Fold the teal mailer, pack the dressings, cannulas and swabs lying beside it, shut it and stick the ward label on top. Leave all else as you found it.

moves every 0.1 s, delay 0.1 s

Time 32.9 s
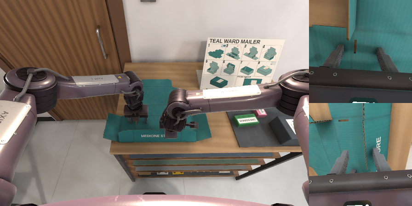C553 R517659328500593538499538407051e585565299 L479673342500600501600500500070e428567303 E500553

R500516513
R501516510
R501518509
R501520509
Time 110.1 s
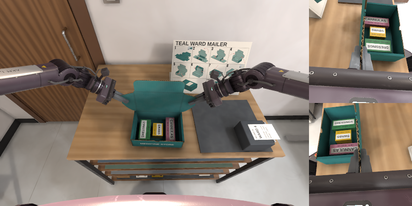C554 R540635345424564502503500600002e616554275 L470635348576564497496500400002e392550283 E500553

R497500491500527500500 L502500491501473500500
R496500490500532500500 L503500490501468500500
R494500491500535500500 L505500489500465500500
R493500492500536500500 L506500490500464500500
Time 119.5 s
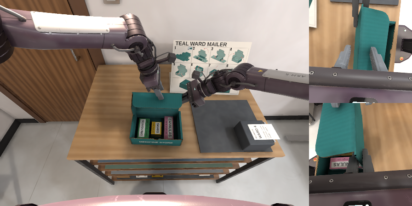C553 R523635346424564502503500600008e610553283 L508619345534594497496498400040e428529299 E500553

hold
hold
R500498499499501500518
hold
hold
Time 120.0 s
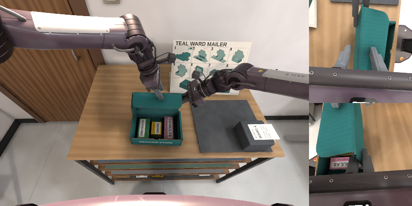C553 R523635346424564502503500600008e610553282 L508619345534594497496499400040e428529299 E500553

hold
R499499499
hold
R509499498
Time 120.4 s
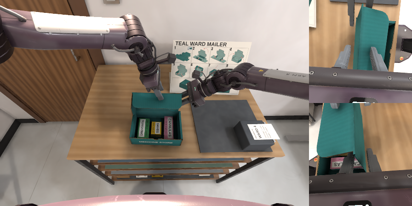C553 R523635346424564502503500600026e610553283 L508619345534594497496498400041e428529299 E500553

R528498496
R536502499500499500500
R530512507500497500500
R514524515500494500500
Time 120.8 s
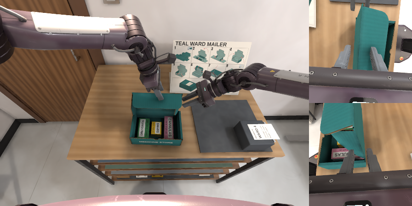C553 R534636346423564502502500600026e613552279 L508620345534594497496498400041e428529300 E500553

R497534519500491500500
R484539519500489500500 L498503498503500501500
R478541517500490499500 L498505494508500504500
R474538511500492499500 L497507492509499505495
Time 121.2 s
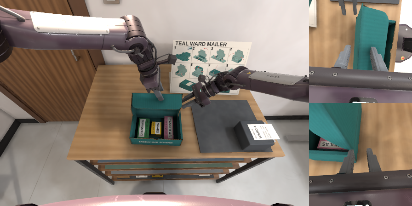C554 R533652354424564490488501599026e600559290 L508620344532595500496501400041e428529299 E500553

R471535503501495500500 L497508492506499505500
R474530498501498500500 L498509492503500504500
R480522494 L498510491502500502500
R488512494 L497512488503500501500
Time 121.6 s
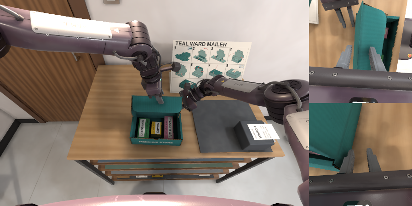C553 R522666356425564485481500598026e583572298 L508622341527596507496509400036e429527299 E500553

R494505497 L497515484505500501500
L497519481505500500500
L497522481505500500500
L497524483506500500500
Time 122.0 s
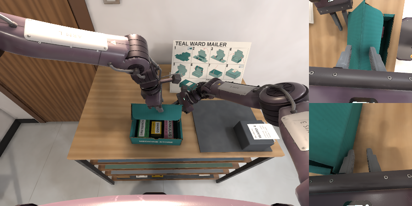C553 R520669356425564486481500598025e581575298 L507626333527596512496514401037e426528299 E500553

L498524485506500500500
L499523487507499500503
L500522488509500499500
L501520490510500499505
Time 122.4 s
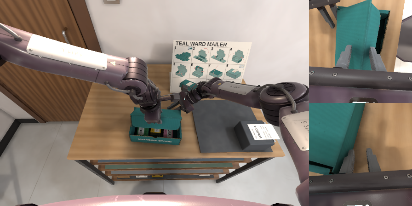C553 R520668356425564486482500598025e581574297 L506636325526594520496522403037e425531299 E500553

L501519493509500499500
L500515495506500499500
hold
L500502500502500500500
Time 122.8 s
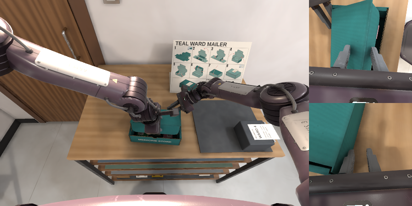C553 R520668356425564486482500598025e581574297 L506643322527592529496531405043e426536300 E500553

L500500501501500500497
L500500501501500500496
L500500501501500500509
hold
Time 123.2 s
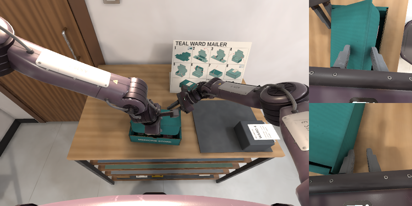C553 R520668356425564486482500598025e581574297 L507643321527592530496532405043e426536300 E500553

hold
hold
hold
hold
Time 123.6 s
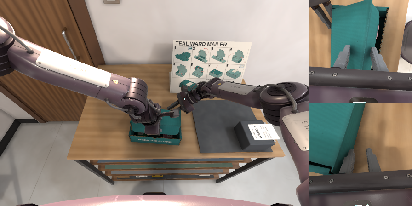C553 R520668355425564486482500598025e581574297 L507642321527592530496532405043e426536300 E500553

hold
L500508500504500500500e505503502
L499515498506500500505
L499516498506500500500
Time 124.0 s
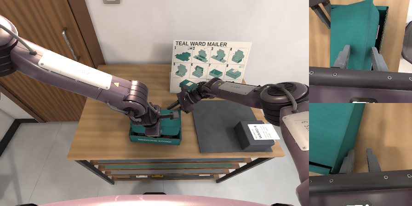C553 R520668356425564486482500598025e582574297 L507645321527591533496535406048e427536301 E500553

L500515499505500499500
L500513499504500499500
L499510499501500500505
L499506499495500501500
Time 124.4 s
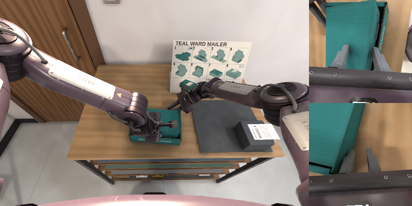C553 R520668356425564486482500598025e582574297 L507650320527588538496541409054e429540302 E500553

L499503498491500500509
L499502496491500500500
L499502493493500500508
R500498498 L499501491495500500500
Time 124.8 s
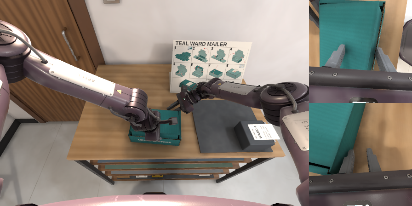C554 R519669355425564485481500598026e582574297 L506652318527592528496530405070e428541302 E500553

L499501492497500500500
L500503494
L500504496
L499506497499500500500
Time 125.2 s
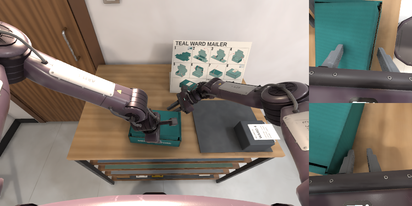C553 R520668355425564485481500598026e582574297 L506653316527593525496527404072e428541302 E500553

L499509497
L499511497
L499510498
L499509498
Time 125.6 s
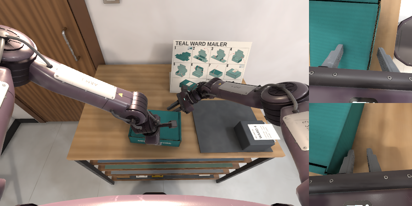C554 R520668355425564485481500598026e582574297 L506657316527593524496526404072e429544302 E500553

L499506499
L499505498
hold
hold
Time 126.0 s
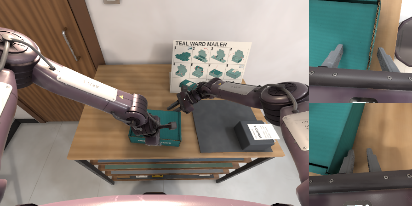C553 R520668355425564486481500598026e582574298 L506658316527593525496527404072e429546303 E500553

R508479502 L493494501497501499500
R517458504 L485483504495501497460
R523451501499502500500 L477476511494502494460e454497485
R524455494498506501504 L469475515493503492460e444502478
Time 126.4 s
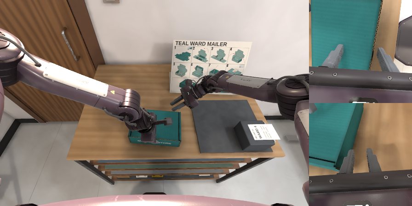C554 R524657356425564486482500598026e586567296 L502653317530593521496523403072e423543301 E500553

R525463492495514502500 L463476518493503490500e449499474
R527472491492521504500 L463476520493503490460
R530478492490526506500 L464477521492503490460
R531482492489529506500 L464477521492503490465e472506478
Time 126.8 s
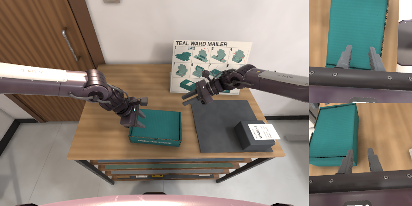C553 R537642354420560500507509599030e606558286 L487643326544589509494513401032e401542290 E500553

R531484492489530507500 L463477521492503490500e478507482
R530484492489530509500 L465479519492503491500
R531487491489529512500 L479487511495502494500
R531491491489527516500 L493496503
